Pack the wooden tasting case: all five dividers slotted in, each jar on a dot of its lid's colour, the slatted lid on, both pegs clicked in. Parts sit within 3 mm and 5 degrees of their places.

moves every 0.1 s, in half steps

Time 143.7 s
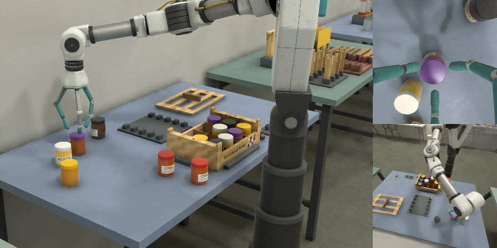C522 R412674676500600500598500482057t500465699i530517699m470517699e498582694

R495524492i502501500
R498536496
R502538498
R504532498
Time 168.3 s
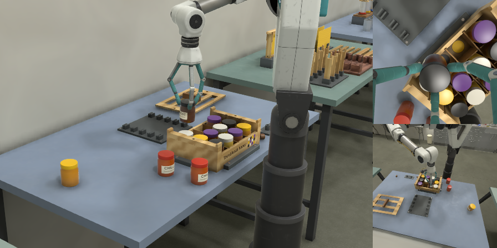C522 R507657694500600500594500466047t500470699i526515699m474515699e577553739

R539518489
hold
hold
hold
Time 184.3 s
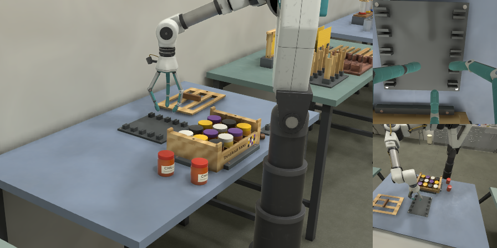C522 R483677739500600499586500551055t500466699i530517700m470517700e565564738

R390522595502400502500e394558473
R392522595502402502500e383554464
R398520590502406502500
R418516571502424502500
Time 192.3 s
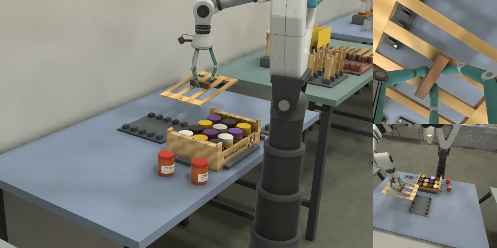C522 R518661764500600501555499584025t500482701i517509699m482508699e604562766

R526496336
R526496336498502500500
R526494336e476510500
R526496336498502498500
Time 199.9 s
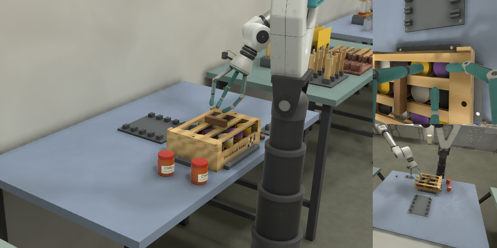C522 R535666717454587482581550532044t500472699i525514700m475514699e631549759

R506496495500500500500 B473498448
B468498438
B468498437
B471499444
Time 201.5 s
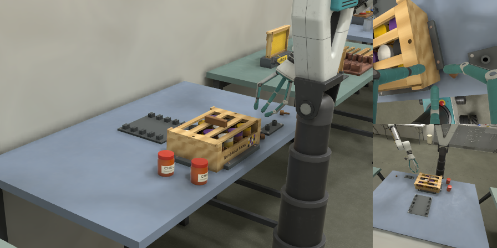C522 R573670717451587493586550513032t500476698i518510698m481511698e677551737

R502564496t500506499i492496498m508496498
R502564494t500498501i504503501m497502501
R502566494500502500500i504502501
R502564496
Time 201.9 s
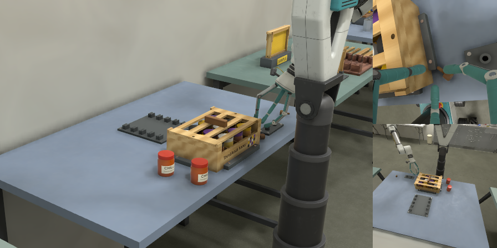C522 R573681717451587493586550512036t500475699i521512699m479512699e673557739

R500564496
R500560496
R502552494
R501536494
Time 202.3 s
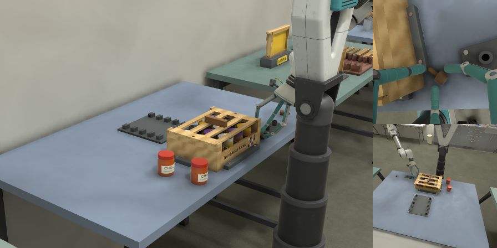C522 R574691717451587493586550512037t500475699i522512699m478513699e668563741

R501520494
R500508496
hold
hold
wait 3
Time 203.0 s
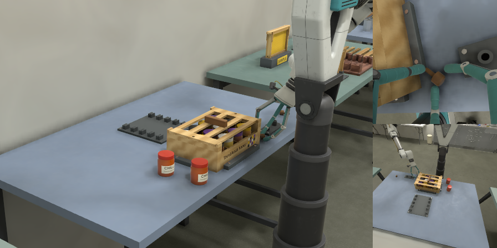C522 R574693717451587493586550512037t500475699i522512699m478513699e667565741

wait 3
Ri495497500m505497500
hold
Ri494497500m505497500
Ri495497500m505497500
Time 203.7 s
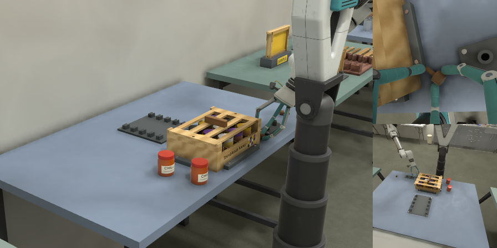C522 R574693717451587493586550512030t500475699i516509700m483510699e667565741

hold
Ri495497500m506497500
Ri493498499m506497500
Ri491498498m507498499
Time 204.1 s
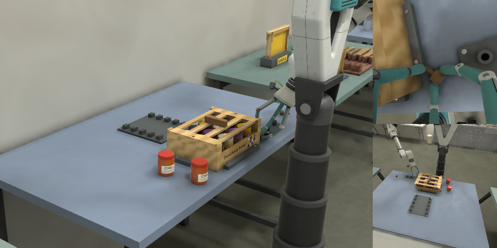C522 R574693717451587493586550512027t500475699i515507700m484507701e667565741

Ri490499497m509498498
Ri489500497m511499497
Rm511501497
hold
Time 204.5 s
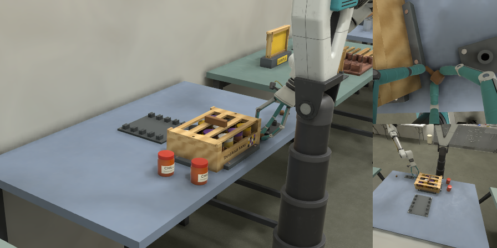C522 R574693717451587493586550512027t500475699i514508700m484508701e667565741

hold
R500478496
R500456496500500498500
R502430502503500490500
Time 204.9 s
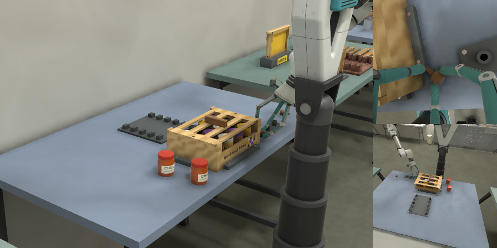C522 R574689717451587493586549512027t500475699i514508700m484509701e669563741

R503418508504500476500
R506430523506500452500
R509448533508500430500
R510470545511500413500
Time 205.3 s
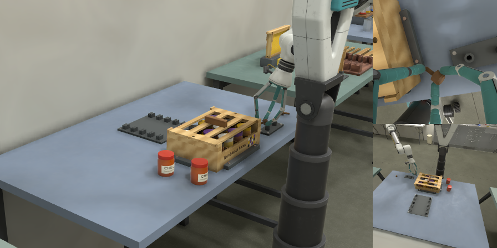C522 R577680722476597496596524514027t500475699i514508700m484510701e668560741

R512484551514500403500e361582551
R513492555514500399500e325588548
R513498555515500397500
R510506547513500411500
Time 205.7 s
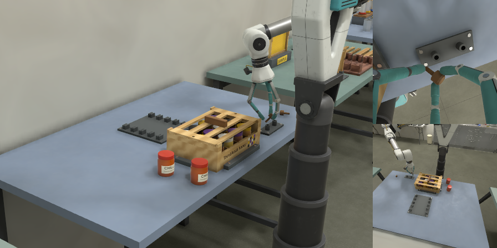C522 R583679732531595503594469513027t500475699i514508700m484510701e644574749

R509514535512500429500
R506514521508500454500
hold
hold
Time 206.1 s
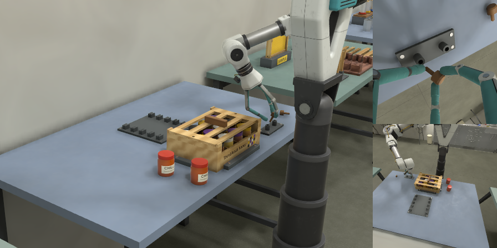C522 R585680736554584507583445512027t500475699i514508700m484510701e625582749

R502500498502498498500
hold
hold
R498504498504494504500
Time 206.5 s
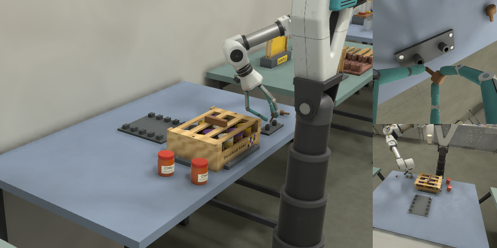C522 R585681736554584508583445512027t500475699i514508700m484510701e624582749

R496508498505488510500
R492514495505486508500
R490514495504490504500
R488516495
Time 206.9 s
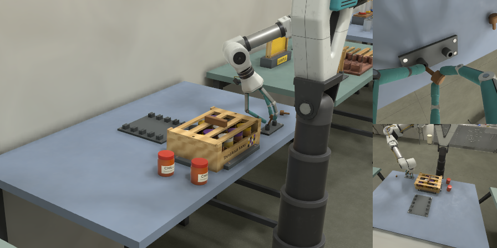C522 R584683736550585513584448516027t500475699i514508700m484510701e624583749

R486514495502498498500
R486508495500498502500
R489502493499498508500
R494498496496498526500
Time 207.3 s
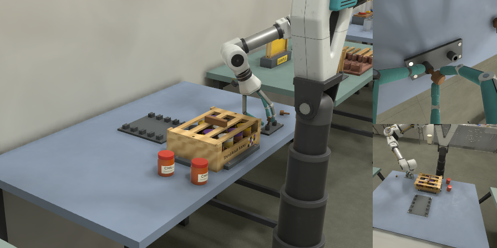C522 R581685736549586514585449517027t500475699i514508700m484510701e623584749

R504496498493498542500
R510494501490498553500
R514494499487498557500
R512496499487496559500
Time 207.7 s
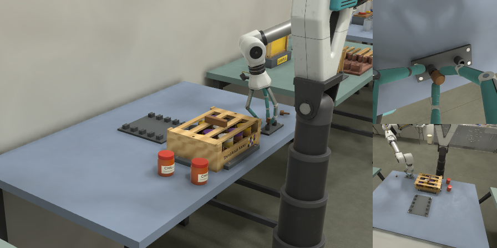C522 R581686736522597509595476521027t500475699i514508700m485511701e640577749

R512498499485498557500
R512498501488498553500
R510498501490498545500
R506498499493498532500
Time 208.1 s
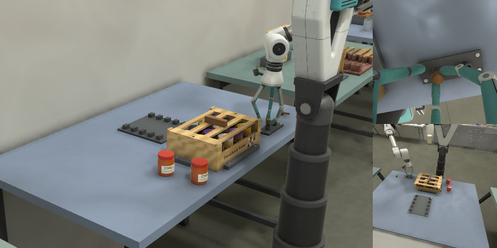C522 R581686736494600502597506523027t500475699i514508700m485511701e659567745

R502498498
hold
hold
hold
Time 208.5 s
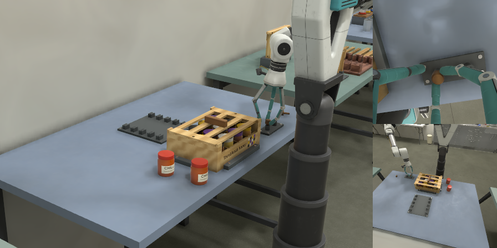C522 R581686736489599501597511523027t500475699i514508700m485511701e663564744

hold
hold
R500498498
hold
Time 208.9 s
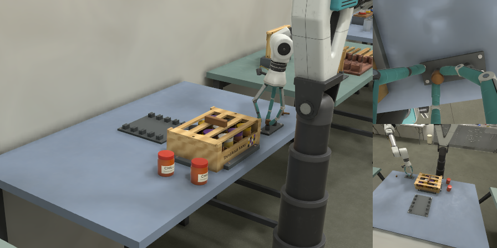C522 R581686736489599501597511523027t500475699i514508700m485511701e663564744

hold
R500498498i499500500m501498499
Ri500500501m500500501
R502500498t500499500i501501500m499501500
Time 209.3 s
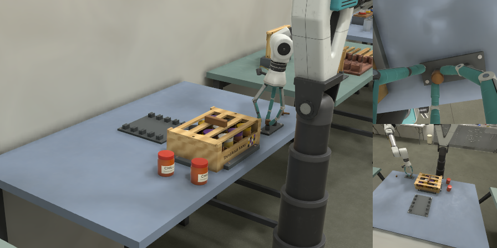C522 R581686736489599501597511523029t500475699i515509701m483511701e663564744

R506504501498500500500
R512508501496500502500t500501500
R514510501494500501500t500503500
R512510501t500505500
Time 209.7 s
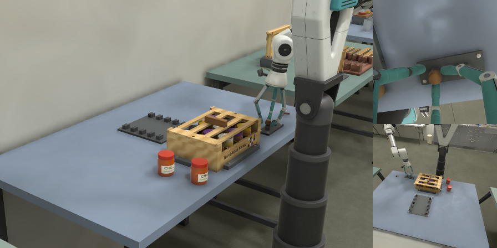C522 R583688736489599498597512523028t500476699i515509700m483511701e663564744

Rt500503500i504502499m497501499
Rm497500499
hold
hold
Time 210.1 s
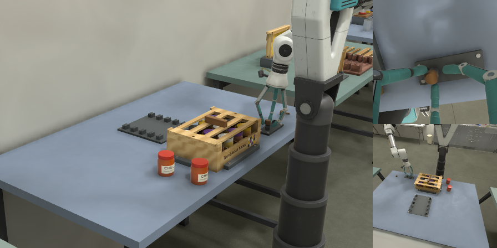C522 R583688736488599498597512522031t500478699i519511699m481512700e664564743

hold
R497496494502500494500
R493496491505500486500
R489496491506500480500
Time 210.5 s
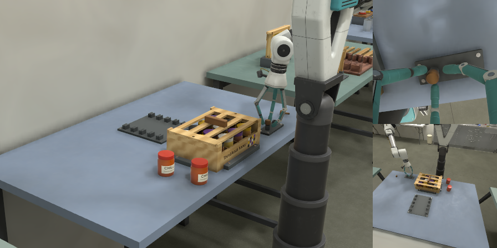C522 R583688736492600499597508523031t500478699i519511699m481512700e662565744

R489496491506500480500
R493496493505500486500
hold
hold
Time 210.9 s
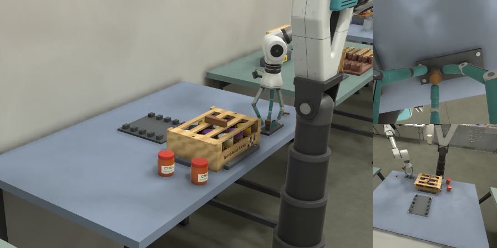C522 R582688735500600502597500523031t500478699i519511699m481511700e657569746

hold
R500498498
hold
Rt500504500i496498500m505497499
hold
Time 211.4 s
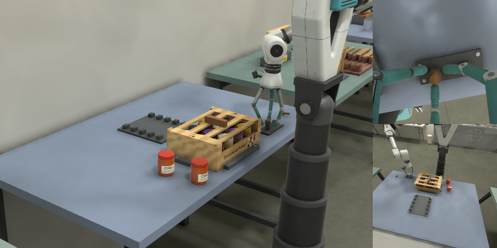C522 R582688736500600502597500523029t500479699i518511699m481511700e657569746

Rt500504500i496498500m505497500
Rt500504500i496498500m504498500
Rt500504500i496498500m504498500
Rt500504500i496497500m500499500
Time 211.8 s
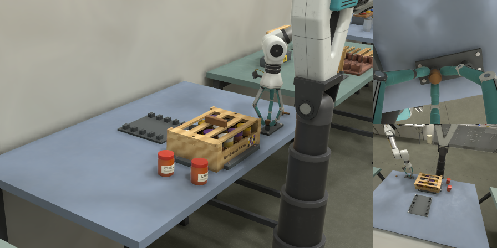C522 R582688736500600502597500523019t500484699i514509700m486508700e657569746

Rt500503499i496497498m505497498
Rt500506497i491495496m510494496
R500488498t500505498i493496497m509495497
R500470496m508496498
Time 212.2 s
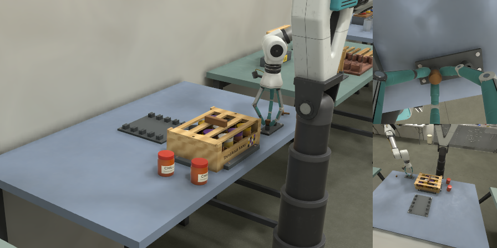C522 R582688736500600502597500523017t500485699i513508699m487508699e657569746

R500446496
R500424496
R500408496
R496400496m508495497
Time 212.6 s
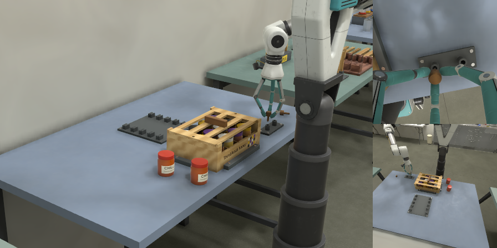C522 R582678736500600502597500523018t500485699i513508699m487508700e661564745

R485402489i493496498
R464410479i492496497
R431430462498500498500t500506498
R394456445e409542533
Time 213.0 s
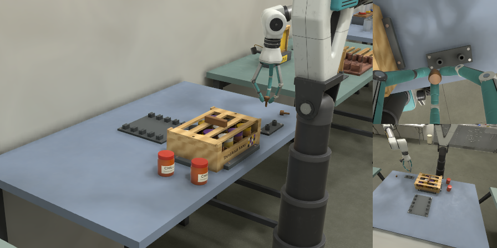C522 R577663733499600502597500523017t500485699i513508699m487507699e660562745

R369478431e374558538
R358490426498500500500e355560532
R375500431
R410510448
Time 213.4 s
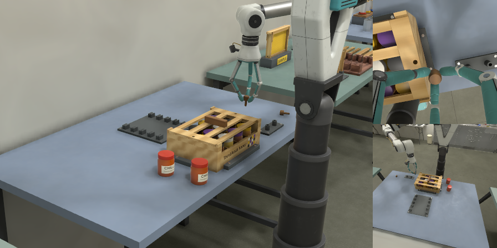C522 R556660722500600500597500523017t500485699i513508699m487507699e637572751

R447514467
R477512486500500502500
Rt500505499m509496497
hold
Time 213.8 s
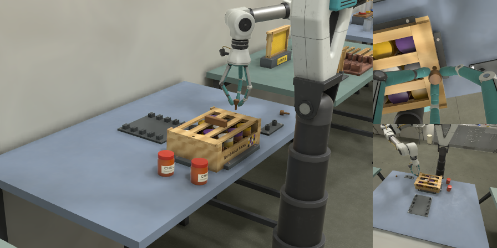C522 R549663718500600500597500523017t500485699i513508699m487508699e630575751

hold
hold
R501504494502500500500t500507498i490495497m511494496
R499512492t500513495i483491493m518490492
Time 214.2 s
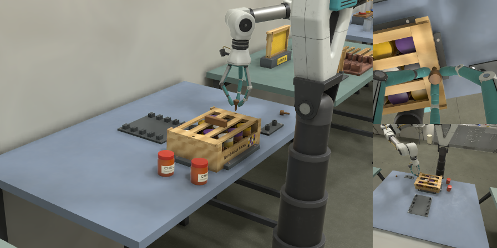C522 R549663719500600500597500523017t500485699i513508699m487508699e630575751

R499518492502500498500t500516494i479488491m522488490
R501520494i478488491m522488490
R500522496
R502524498
